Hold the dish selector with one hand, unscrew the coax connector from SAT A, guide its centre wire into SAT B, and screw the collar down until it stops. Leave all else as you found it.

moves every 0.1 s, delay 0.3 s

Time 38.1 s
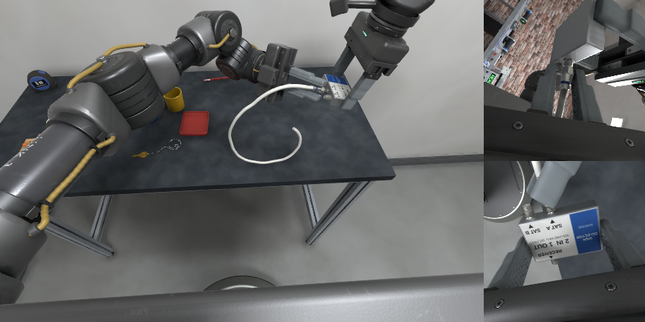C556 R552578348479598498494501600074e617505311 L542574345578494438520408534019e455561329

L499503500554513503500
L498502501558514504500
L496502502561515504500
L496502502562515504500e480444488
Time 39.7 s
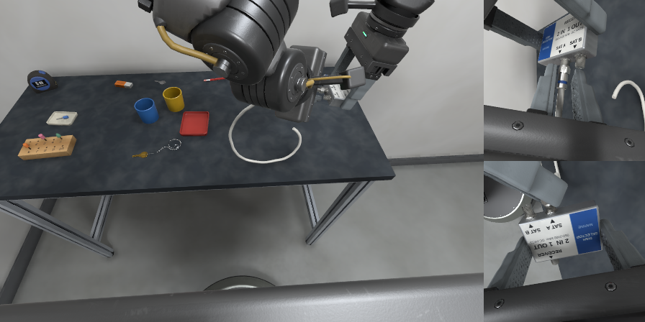C556 R552579348479598498494501600074e617506311 L541576348557549566481586452019e455500314

hold
hold
hold
L500500500495499500500
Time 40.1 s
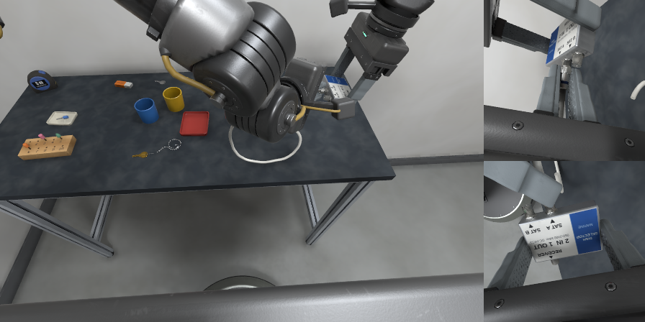C556 R552579348479598498494501600074e617505311 L542575348559541570480591464011e457500314

L500501499487497499500
L500502499476494499500
L499502499465491498500
L499503498454488497500
L499503498447486496500
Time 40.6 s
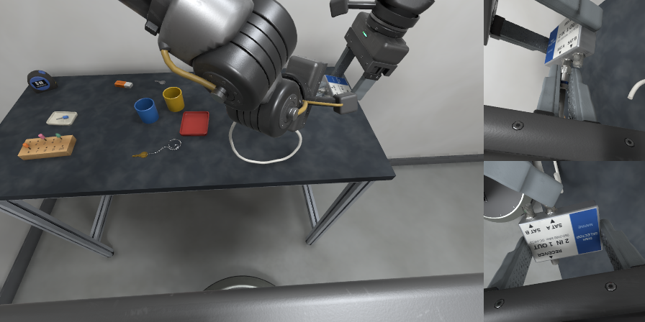C556 R553579348479598498494501600074e617506311 L542575348558546568481588457011e455500314

L499503497442485496500
L500502496440485496500
L501501496439485496500
L501500495439485496500
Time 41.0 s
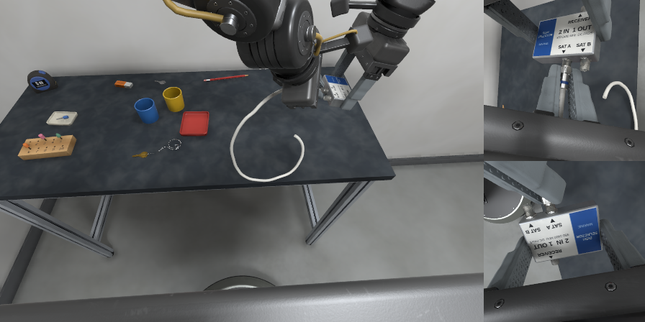C556 R552579348478598499495500600074e617506311 L541576347551580533496540409011e446504318

L502499495439485496500
L502498495439485497500
L502497496440485497500
L502497496441485497500
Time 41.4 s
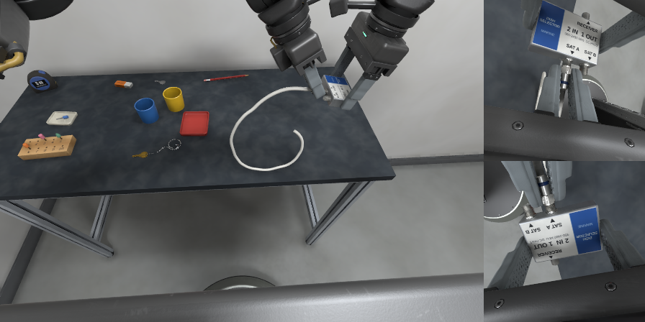C556 R552579348479598499494500600074e617505311 L541576346554582480513468406011e448517324

L502497497443486497500
L501497498447488497500
L501497498457490498500
L501498498467492499500
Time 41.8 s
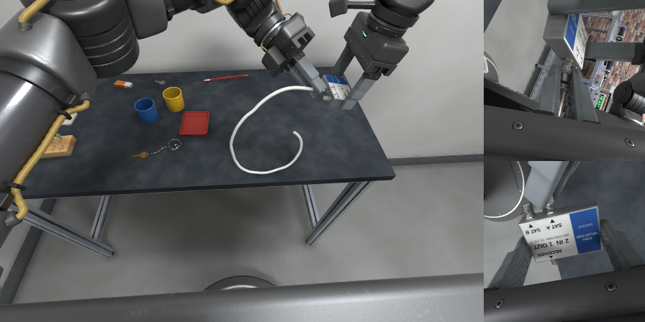C556 R552579348479598498494500600074e616505311 L541575345567542438524410465011e456538328

L501498498480496499510
L501500498491498499508
L501500498498500500500
hold
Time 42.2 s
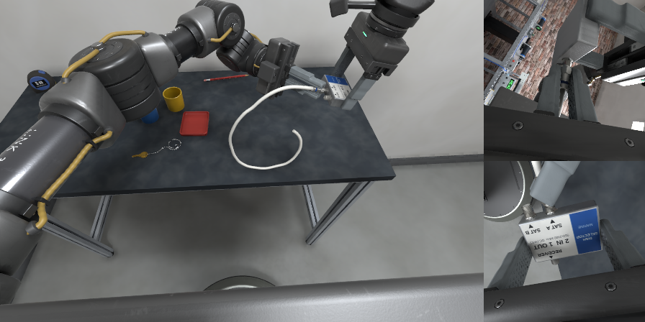C556 R552579348479598498494501600074e617505311 L542574345577499437521406528011e455559329

L500500499505501501500
L500501499513503501500
L499501499525506501500
L500502499536509502500
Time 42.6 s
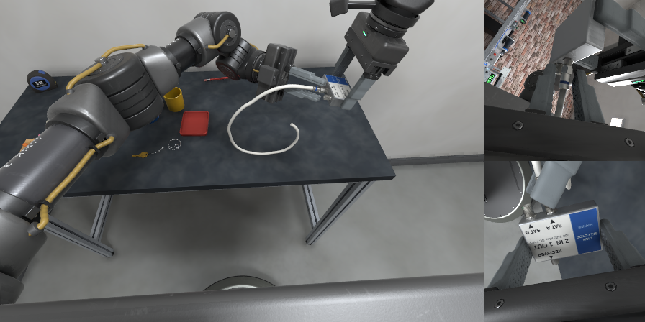C556 R552579348479598498495500600074e617506311 L542574344578493438520409536021e454562329

L500502500546511503500
L499502500554513504500e501438495
L497503501559514504500
L496502502561515504500
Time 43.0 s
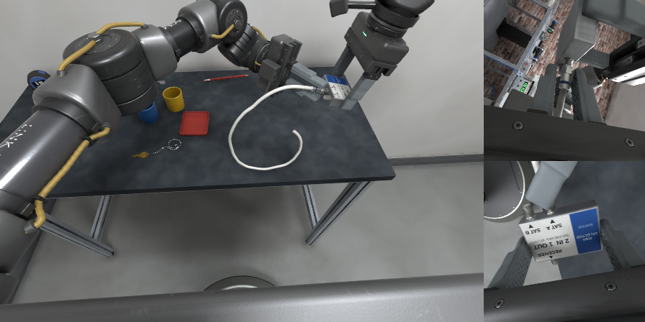C556 R552579348479598498494501600074e617505311 L542575344574514434523403506019e455551329

L496502503562515504500
L496501503561515504500
L497500503561515504500
L499499504561515504500
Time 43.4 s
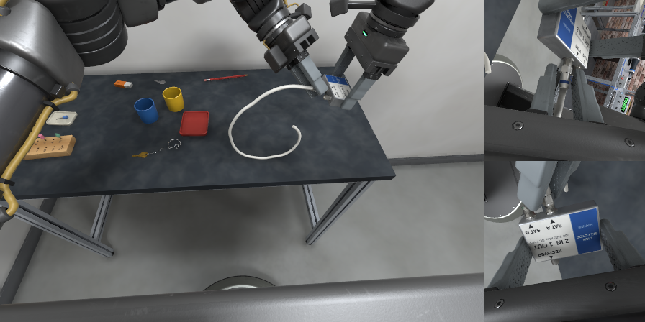C556 R552579348478598498494501600074e617505311 L541576345560564452521430432019e452527327

L501499504561515503500
L503499503561515503500
L503499503557514503500
L503498502552513503500
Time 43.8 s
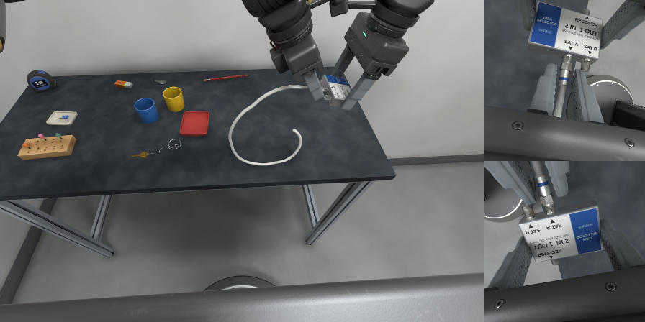C556 R552579348479598498494501600074e617505311 L540576347551585515501517401019e446504318

L501498502543510502500
L501498501533507501500
L500498501521505501482e515503498
L500499501510502500500
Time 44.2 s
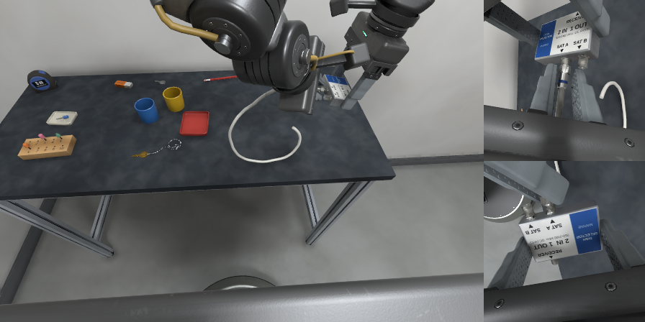C556 R552578348479598498494501600074e617505311 L541576348554561557485574435019e451499315

hold
hold
hold
hold
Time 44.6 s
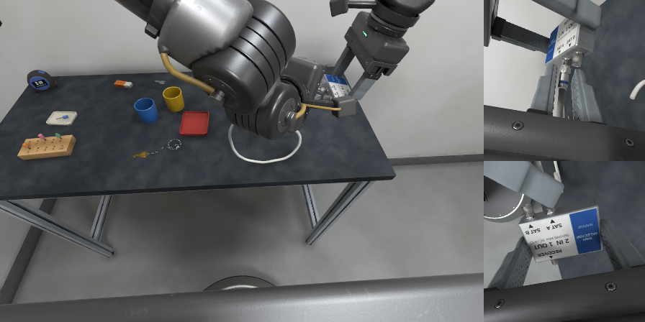C556 R552578348479598498494501600074e617505311 L541575348559540570480591464011e457500314

L500500499495499500500
L500501499487497500500
L500501499476494499500
L499502499465491498500
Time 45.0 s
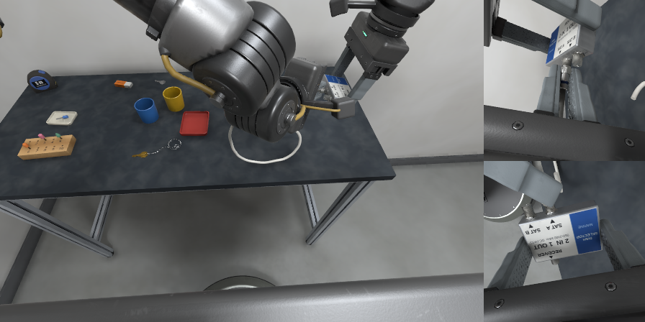C556 R552579348479598498494501600074e617505311 L541575348559540570480591464011e457500314

L499503498454489497500
L499503497446487496500
L499503497442485496500
L500502496440485496500
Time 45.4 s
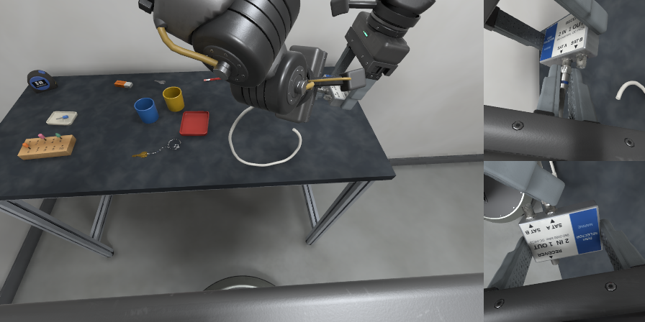C556 R553578348478598498495500600074e617506311 L541575348554559559485577438011e452499314

L501501495439485497500
L501500495439485497500
L501499495438484497500
L502498495439484496500
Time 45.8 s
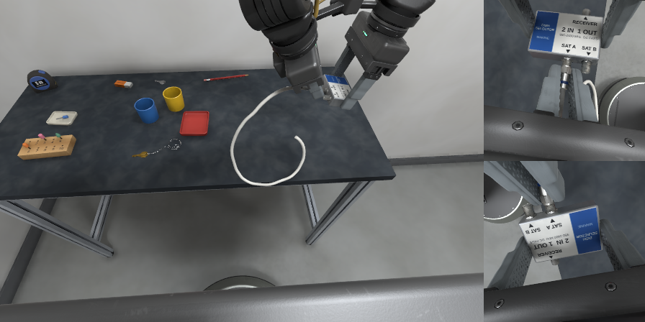C556 R552578348478598499495500600074e617505311 L541576347551585510503510401011e446508320

L502497496440485497500
L502497496440486497500
L502497497443486497500
L502497498448487497500
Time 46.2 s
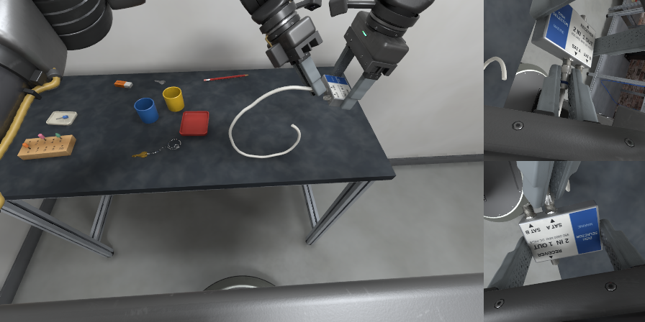C556 R552578348479598499494500600074e616505311 L541575345562560449522425438011e454532327

L500497499457490498500
L500498498468493498500
L500499498480496499500
L501499498491498500500
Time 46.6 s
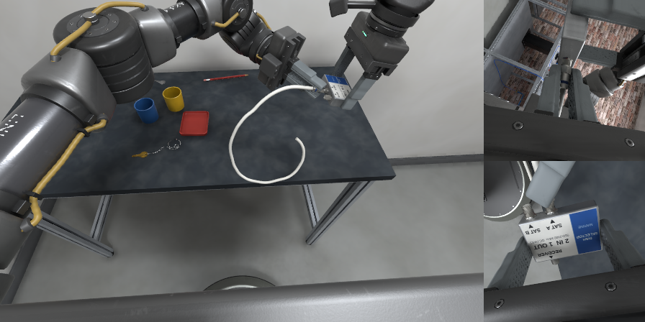C556 R552579348479598498494500600074e616505311 L542574345573516434524403503011e456550329

hold
hold
hold
hold
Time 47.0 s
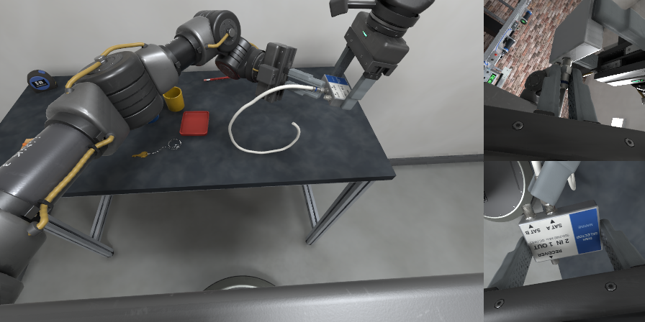C556 R552578348479598498494501600074e617505311 L542574345578493438520409536011e454562329

hold
hold
L500500499500500500510
L500500499500500500508
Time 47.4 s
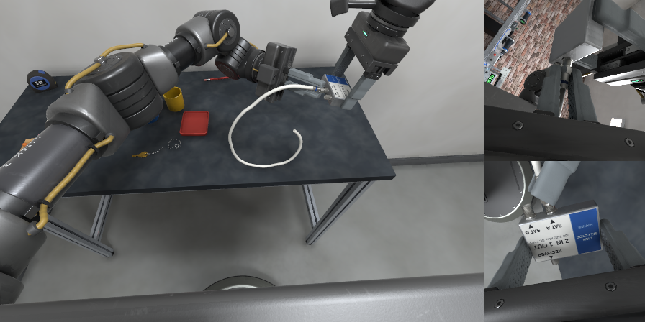C556 R552578348478598498494501600074e617505311 L542574345579493438520409536011e454562329

hold
hold
L500500499501501500500
L500501499507502500500
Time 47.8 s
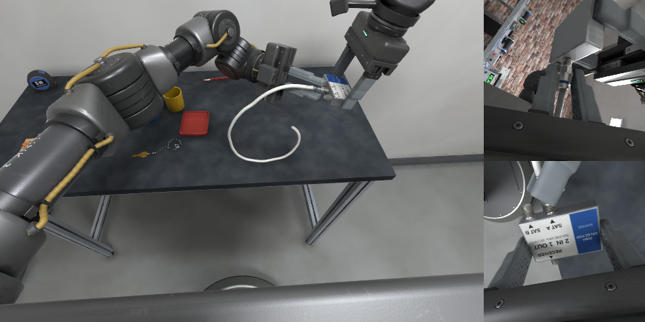C556 R552578348478598498494501600074e617505311 L542574345579493439520409536021e454562329

L500501499515503500500
L500501499527506501500
L500502499538509502500
L500502500548512503500
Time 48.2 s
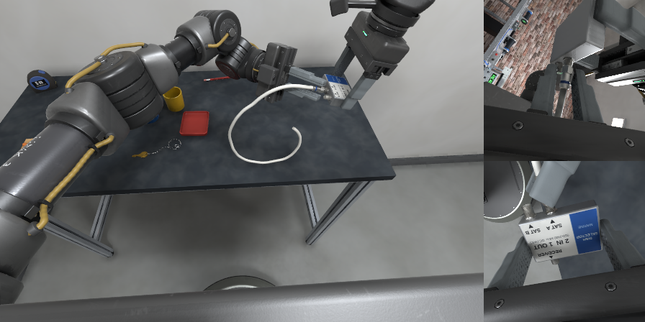C556 R552578348479598498494501600074e617505311 L542574344577497437521407531019e454559329

L499503500555513504500
L498503501559514504500
L496502502561514504500e483441490
L495501503562515504500
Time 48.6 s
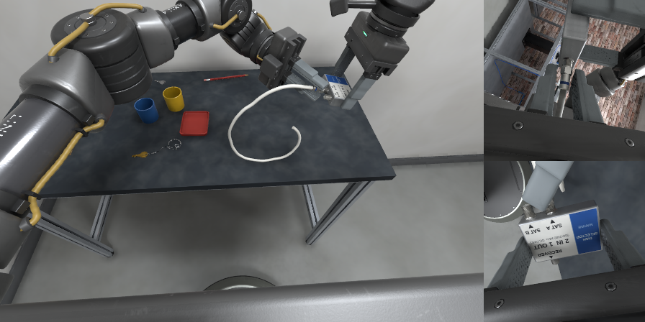C556 R552578348479598498494501600074e617505311 L542575344570528434524404485019e455544329

L496500504562515504500
L497500504562515504500
L499500504561514504500
L501499504561514504500
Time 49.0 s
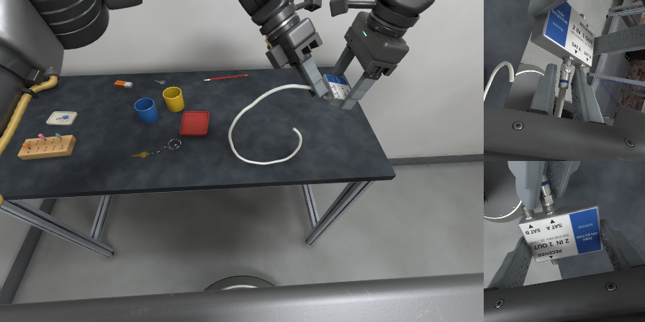C556 R552579348479598498494501600074e617506311 L541576345555579473515459410019e447516324

L503499504561514503500
L503498503556514503500
L503498502551512503500
L501498502541510502500
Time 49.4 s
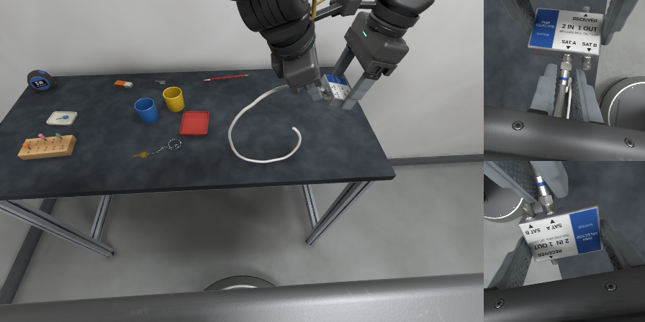C556 R552579348479598498494501600074e617505311 L540576347551582526498531405019e446504318

L501498501531507501482e520503498
L500498501518504500500
hold
L500500500502500500500
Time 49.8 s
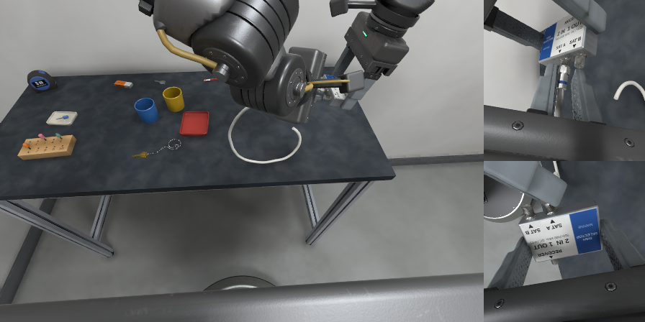C556 R552579348479598498494501600074e617505311 L541575348557548566481587454019e455500315

hold
L500501500494498500500
L500501499485496499500
L499502499472493498500
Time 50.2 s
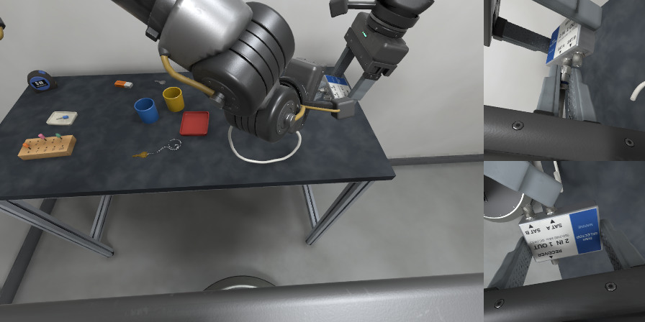C556 R552579348479598498494501600074e617505311 L541575348559540570480591464011e457501314

L499502499462491498500
L499503498452489497500
L499503497446487497500
L500503496441485496500
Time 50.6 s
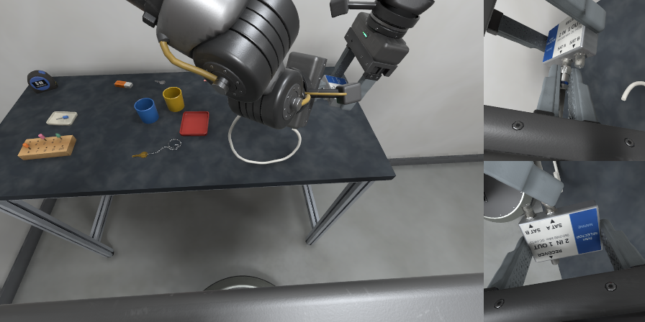C556 R552579348478598498494500600074e617506311 L541576348555557561485579441011e451500315

L500502496440485496500
L500501495439485496500
L501500495439485496500
L501499495439485497500
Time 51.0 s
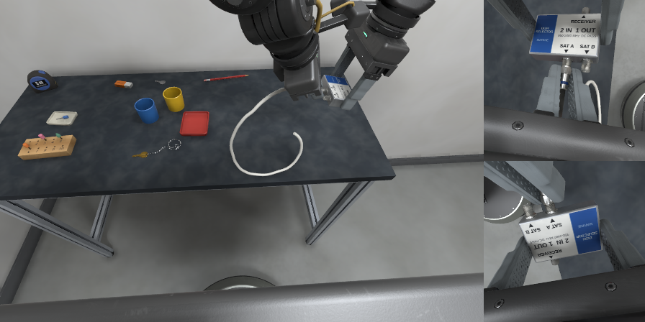C556 R552579348478598499495500600074e617506311 L541576347551583523499527404011e446505319

L502498496438485497500
L502497496440485497500
L502497497440485497500
L501496497444486497500
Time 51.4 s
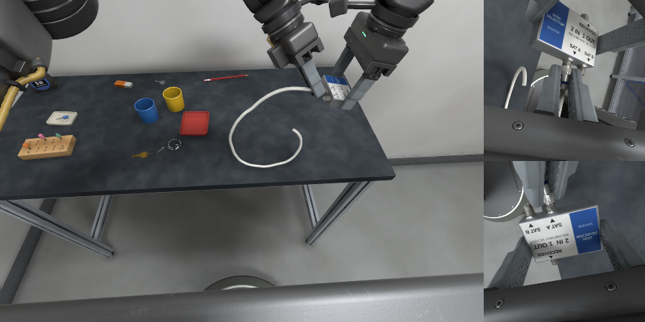C556 R552579348479598499494500600074e617505311 L541576345559569457520437425011e453528327

L501497498449488497500
L501497499460491498500
L501498498469493498510
L500499498482496499508
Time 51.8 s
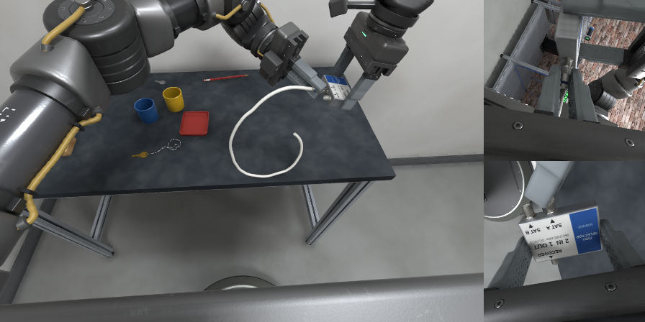C556 R552579348479598498494500600074e616505311 L541575345571525434524404489011e456546329

L500500498
hold
hold
L501500499506501501500
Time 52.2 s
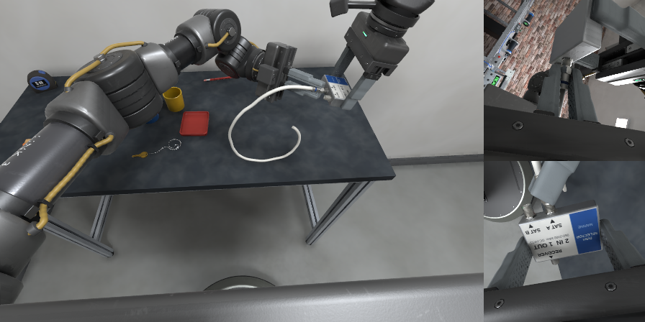C556 R552579348479598498494501600074e617505311 L542574345578493438520408535016e454562329

L500501499515503501500
L500501499527507502500
L500502499538510502500
L500502499549512503500
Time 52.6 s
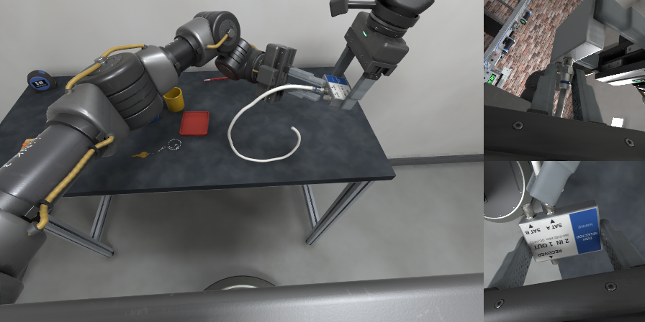C556 R552579348479598498494501600074e617505311 L542574344578494438520408534019e454562329

L499503500555513503500
L497503502559514504500
L496502502561514504500e484440489
L496501503561514504500e479445487
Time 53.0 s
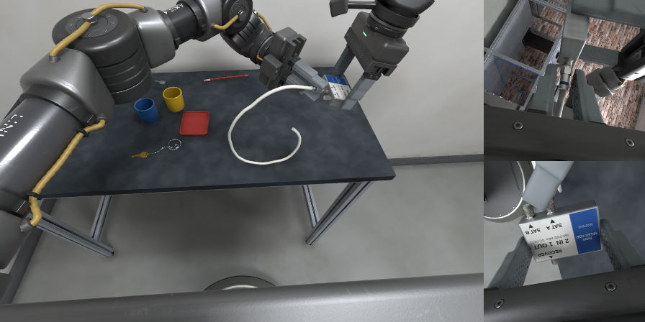C556 R552579348479598498494501600074e617505311 L542575344570528434524404485019e455544329

L496500503562515504500e479450485
L497500504561515504500e483454483
L499499504561514504500e491458481
L501499504561514503500e501463481
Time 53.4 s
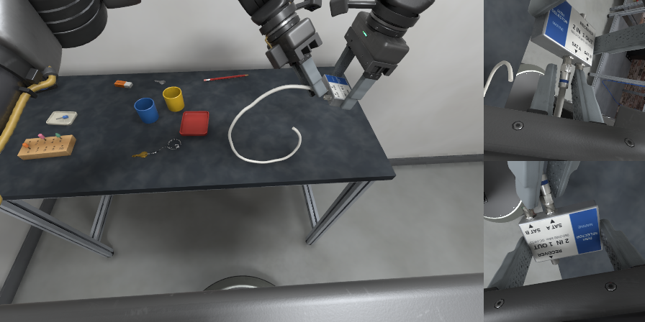C556 R552578348479598498494501600074e617505311 L541576345557575466517449415019e449521325

L503499504561514503500
L503498503557514503500
L503498502552513503500
L501498502542510502500
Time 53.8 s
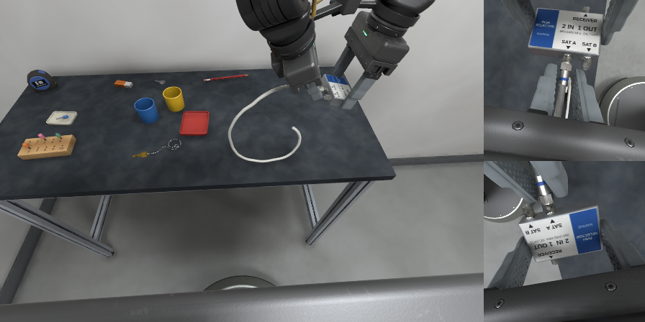C556 R552578348479598498494501600074e617505311 L540576347551582526498531405019e445504318

L500498501531507502482
L500498501518503501500
L500499500508501500500
hold
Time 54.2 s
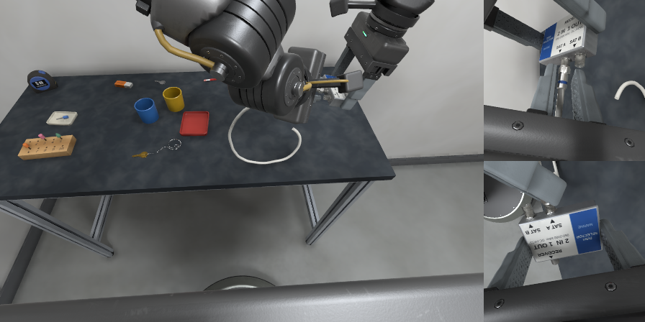C556 R552579348479598498494501600074e617505311 L541575348557548567481587454019e454501315

Le501498498
L500501500493498500500
L500501500485496499500
L500501499473493498500
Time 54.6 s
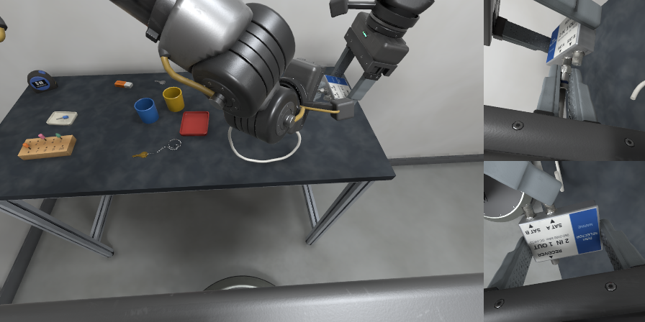C556 R552579348479598498494501600074e617505311 L541575348559540571480591465011e456501315

L499502499462491497500
L499503498452488497500
L499503497445487496500
L500503496441485496500
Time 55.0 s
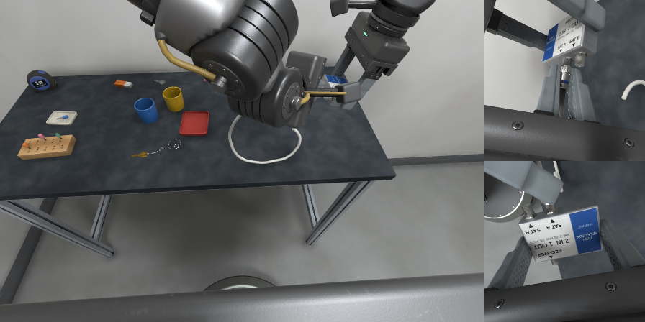C556 R553578348478598498494500600074e617505311 L541575348556552564483583447011e453499314

L501502496439485496500
L501501496439485496500
L501500495439485496500
L501499495440485496500
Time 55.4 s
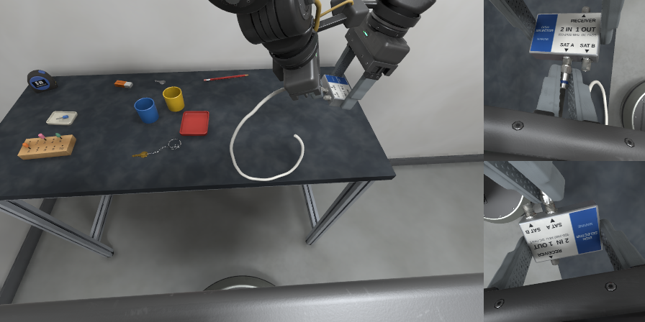C556 R552578348478598499495500600074e617505311 L541576347551583523500526404011e445505319

L502498496440485497500
L502497496439485497500
L503497497439485497500
L502497497444486497500
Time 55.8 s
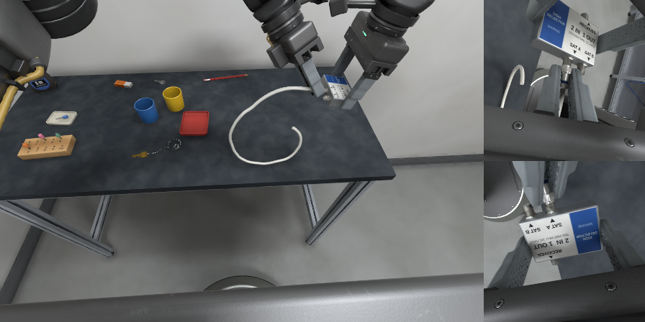C556 R552578348479598499494500600074e617505311 L541576345559569458519437424011e452528327

L501497498449488497500
L501497498459490498500
L501498499469493498500
L501499499482496499500
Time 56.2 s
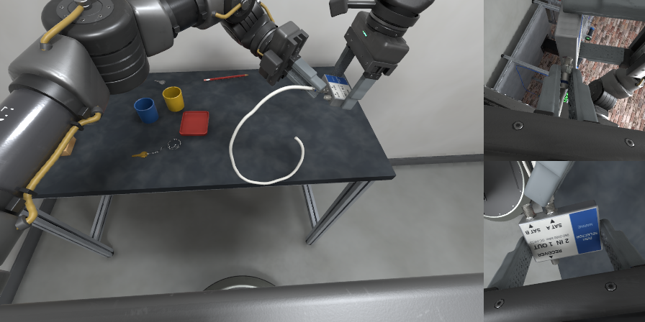C556 R552578348479598498494501600074e616505311 L541575345571525434524404489011e456545329

hold
hold
hold
hold
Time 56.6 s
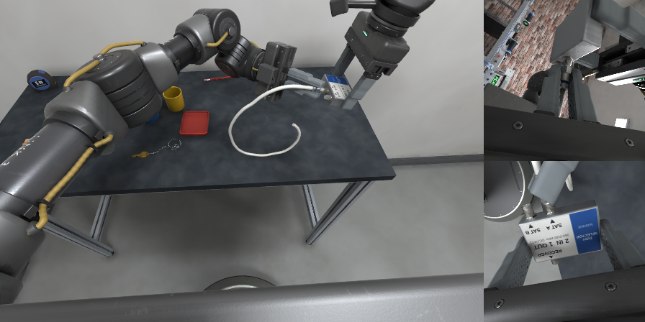C556 R553578348479598498494501600074e617505311 L541574345579493439520409536011e454562329

L500500499
hold
L500500499500500500510
L500500499500500500508
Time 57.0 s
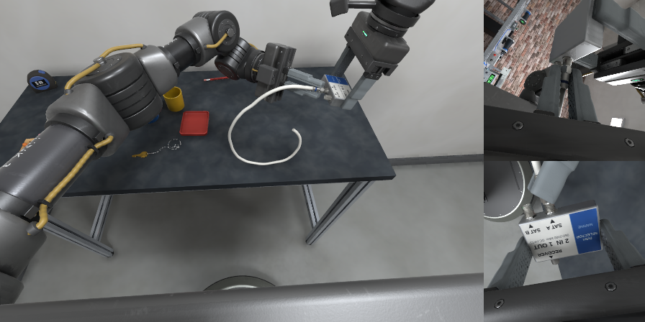C556 R553578348479598498494501600074e617505311 L541574345579493438520409536011e454562329

hold
hold
L500500500502501500500
L500500499509502500500
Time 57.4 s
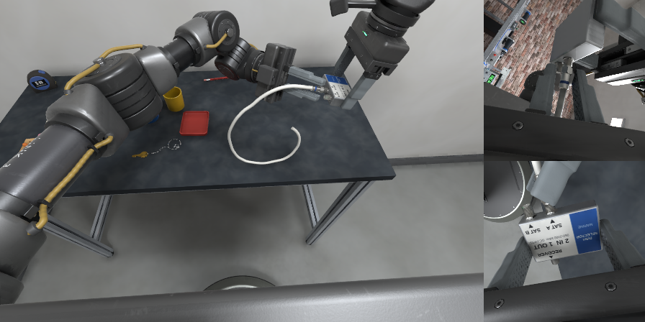C556 R552578348479598498494500600074e617505311 L542574345579493438520409536021e454563329

L500500499519505501500
L500501499532507502500
L500502499543510503500
L499503499552512503500
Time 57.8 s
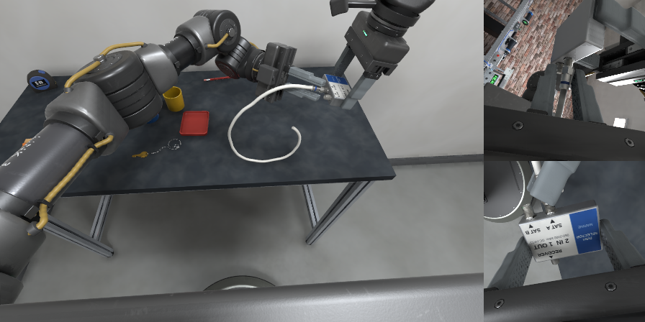C556 R552578348479598498494501600074e617505311 L542574344578496437520407532019e454561329

L498503500557514504500
L497502502560514504500
L496501503561515504500e482443489
L496501503562515504500
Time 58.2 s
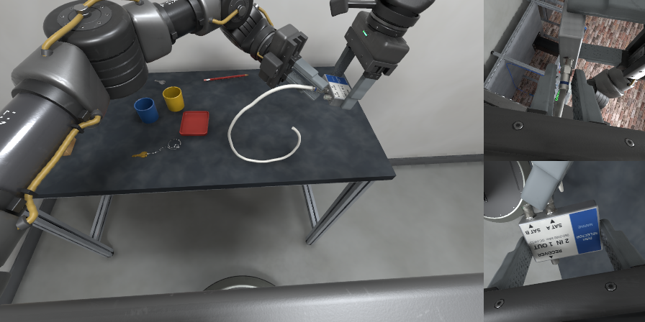C556 R552578348479598498494501600074e617505311 L541575344567540438524409467019e453536328

L497501503561514504500
L498500504561514504500
L499499504561514504500
L502498504561514504500
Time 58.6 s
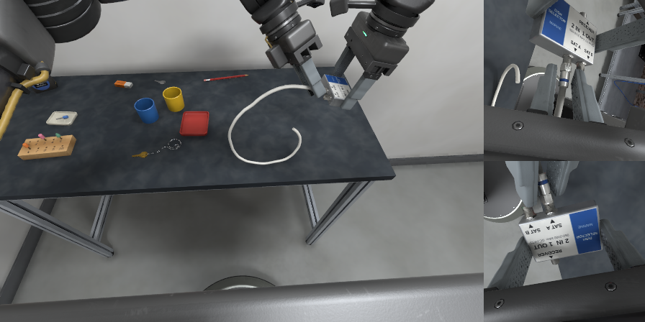C556 R552579348479598498494501600074e617505311 L540576345556578472515457411019e448519325

L503498503559514503500
L503498503555513503500
L502498502547511502500e525495492
L501498502537509502500
